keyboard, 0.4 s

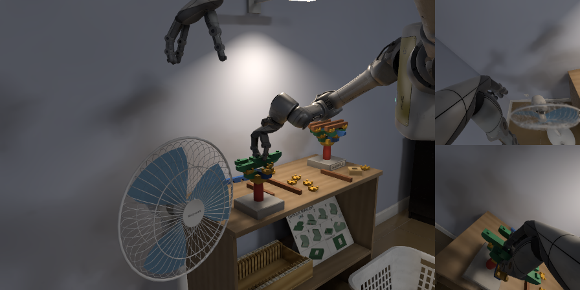R 150 385 1241, 2 100 0, -56 1 83, 13, tips 16 36 134, 26 64 135, 7 65 135, -11 47 60. L -44 0 824, 0 100 0, 94 0 -35, 104, tips 9 10 133, 25 -112 135, 6 -113 135, -11 -113 131. Base. Camera 629, -1 26 97, 100 5 0

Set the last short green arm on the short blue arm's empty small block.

R> a2 f6 s5 x13
